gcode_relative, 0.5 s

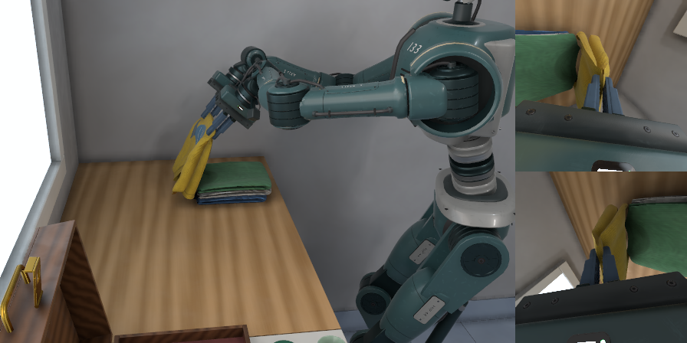R 655 -149 209, 54 37 -76, -71 -28 -65, 7. L 599 -21 209, 65 10 -75, 71 29 65, 7. Base. Camera 174 1344 716, 20 -90 -40, -97 -23 2

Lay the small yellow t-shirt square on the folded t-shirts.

T1 G91 G1 X-32.8 Y-12.4 Z-25.6 A0.7 B-2.4 C-0.1 S5.6
T2 G91 G1 X-33.1 Y-12.2 Z-25.5 A0.6 B-2.3 C0.0 S5.5
